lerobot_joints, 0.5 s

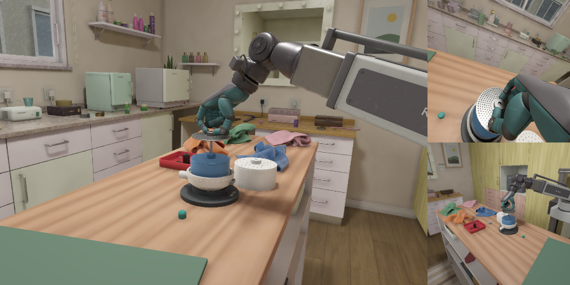R joints 25 107 70 17 -75 -1, 642 -187 148, 2 27 -96, 95 -30 -6, 1, tips 18 31 104, 18 63 104, 7 32 71, -8 28 65, -17 31 57. Torso joints 554. Base. Camera 368 434 284, 39 -90 -22, -92 -40 3
{"j1.pos": 24.9, "j2.pos": 106.7, "j3.pos": 70.3, "j4.pos": 17.0, "j5.pos": -74.6, "j6.pos": -1.3, "grip.pos": 1, "thumb_x.pos": 17.9, "thumb_y.pos": 31.4, "thumb_z.pos": 104.1, "index_x.pos": 18.2, "index_y.pos": 63.3, "index_z.pos": 104.4, "middle_x.pos": 7.0, "middle_y.pos": 32.0, "middle_z.pos": 71.0, "ring_x.pos": -7.6, "ring_y.pos": 28.5, "ring_z.pos": 64.5, "little_x.pos": -17.0, "little_y.pos": 30.8, "little_z.pos": 56.9, "t1.pos": 554.4, "forward.pos": 0.0, "left.pos": 0.0, "turn_left.pos": 0.0}

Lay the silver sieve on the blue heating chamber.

{"j1.pos": 24.9, "j2.pos": 103.0, "j3.pos": 61.1, "j4.pos": 17.3, "j5.pos": -71.0, "j6.pos": -2.4, "grip.pos": 0, "thumb_x.pos": 17.7, "thumb_y.pos": 38.8, "thumb_z.pos": 100.2, "index_x.pos": 19.1, "index_y.pos": 56.2, "index_z.pos": 101.0, "middle_x.pos": 7.0, "middle_y.pos": 31.8, "middle_z.pos": 71.6, "ring_x.pos": -7.8, "ring_y.pos": 28.3, "ring_z.pos": 64.1, "little_x.pos": -16.5, "little_y.pos": 30.9, "little_z.pos": 57.6, "t1.pos": 554.5, "forward.pos": 0.0, "left.pos": 0.1, "turn_left.pos": 0.0}
